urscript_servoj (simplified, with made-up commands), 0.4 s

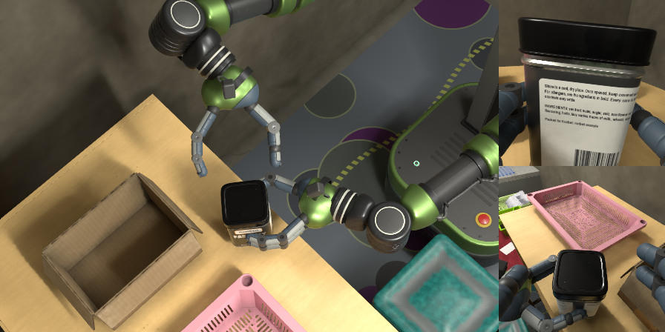R joints 4 54 62 70 -110 31, 798 -72 1363, 55 70 -46, 82 -56 13, 101, tips 0 -59 145, 12 58 147, -12 59 146. L joints -8 36 54 91 -65 -1, 821 -37 1233, 84 -54 1, -54 -84 0, 67, tips 0 42 145, 12 -43 147, -12 -43 146. Torso joints 816. Camera 1037 377 2421, -21 -37 -91, -73 67 -10
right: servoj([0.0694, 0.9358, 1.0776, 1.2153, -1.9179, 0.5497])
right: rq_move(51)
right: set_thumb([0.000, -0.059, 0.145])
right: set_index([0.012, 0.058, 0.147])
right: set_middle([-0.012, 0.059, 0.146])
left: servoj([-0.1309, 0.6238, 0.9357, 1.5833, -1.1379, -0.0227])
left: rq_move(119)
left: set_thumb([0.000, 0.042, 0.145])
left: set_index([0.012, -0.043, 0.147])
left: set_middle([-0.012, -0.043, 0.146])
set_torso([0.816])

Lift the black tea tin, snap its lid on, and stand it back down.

right: servoj([0.0788, 0.9282, 1.0882, 1.2209, -1.9284, 0.5497])
right: rq_move(52)
right: set_middle([-0.012, 0.058, 0.146])
left: servoj([-0.1310, 0.6440, 0.8186, 1.6268, -1.1409, -0.1286])
left: rq_move(148)
left: set_thumb([0.000, 0.010, 0.137])
left: set_index([0.012, -0.016, 0.142])
left: set_middle([-0.012, -0.016, 0.142])
